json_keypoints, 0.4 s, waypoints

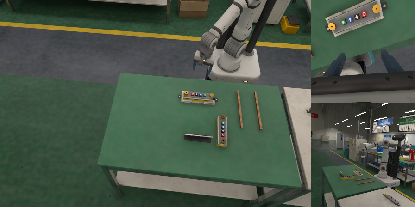R 323 -225 178, 0 0 -100, -25 -97 0, 80. Base. Camera 1262 -396 1206, -55 -6 -83, -11 99 0
{"arm": {"points": [322.7, -225.7, 298.0, 335.5, -177.1, 178.2, 310.2, -273.6, 177.9]}, "base": [0.0, 0.0, 0.000]}

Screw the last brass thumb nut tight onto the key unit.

{"done": true}
